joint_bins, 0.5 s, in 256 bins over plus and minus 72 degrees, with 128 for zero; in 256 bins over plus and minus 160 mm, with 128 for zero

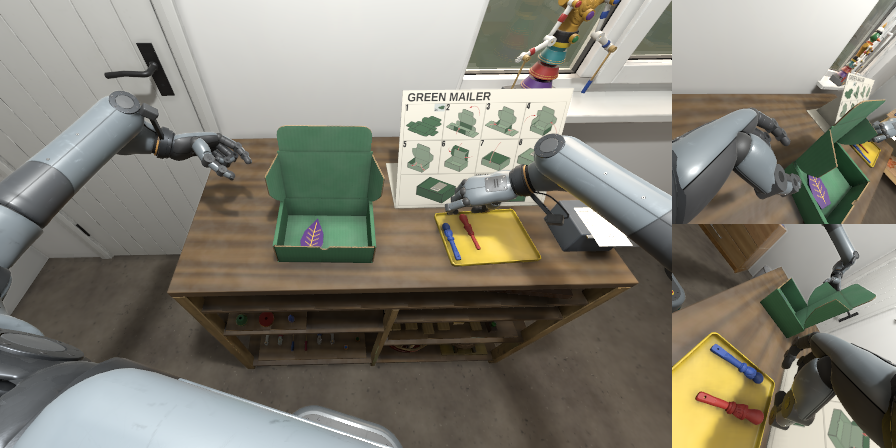R joints 57 50 -58 73 115 -58 -92, 656 -160 860, 30 14 -94, -22 97 7, 20, tips 17 21 108, 26 72 109, 6 44 74, -13 40 66. L joints 13 68 -7 84 119 -65 14, 561 373 956, -17 -84 -52, -97 6 22, 28, tips 17 -15 124, 26 -77 125, 6 -43 75, -13 -41 67. Torso joints 657. Base. Head 15 52. Camera 123 20 1405, 59 16 -79, 26 -97 0

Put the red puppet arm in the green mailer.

128 124 130 117 129 124 120 29 128 124 129 128 131 129 128 129 130 128 129 130 128 128 128 128 128 128 128 75 128 128 128 128 128 128 128 128 128 128 128 128 128 128 128 128 128 128
